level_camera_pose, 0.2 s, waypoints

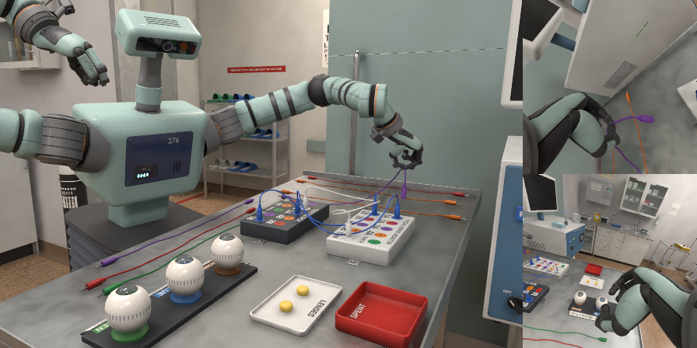R -265 2 688, 36 87 34, 69 0 -73, 10, tips 14 23 90, 15 56 91, 5 36 63. L 352 206 988, 1 94 35, -100 0 4, 0, tips 14 -34 90, 16 -41 91, 6 -38 53. Base. Camera 1194, 0 21 98, 100 0 0
R434500422536587534569500427010t500500500i500500500m500500500 L588551497501594535400500504000t500500500i500500500m500500500 B500500500

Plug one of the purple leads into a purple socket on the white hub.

R434500422536586535569500427010 L590556498502594535400500505000t503486491i504513490m500501500
